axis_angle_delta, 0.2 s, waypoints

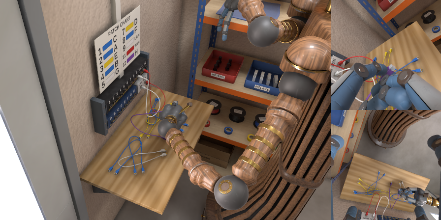R 356 -165 592, -19 15 -97, 43 90 5, 195, tips 0 -110 179, 109 0 179, 0 109 179, -109 0 179. L 555 95 230, 12 -90 -41, -99 -16 6, 0, tips 0 -21 145, 9 0 178, 0 24 105, -19 1 182. Base. Camera 266 1226 1254, 22 -72 -66, -94 -34 5

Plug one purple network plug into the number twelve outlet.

right position: 0.0 0.0 0.0; thumb: 0.0 0.0 0.0; index: 0.0 0.0 0.0; middle: 0.0 0.0 0.0; ring: 0.0 0.0 0.0
left position: 0.6 0.3 -1.5; rotation: 0.88 -0.12 0.45 0.4; thumb: 0.0 -0.5 -0.6; index: -1.1 0.1 -0.7; middle: 0.0 0.0 0.6; ring: 1.1 -0.1 -0.5
base: 0.0 0.0 0.0
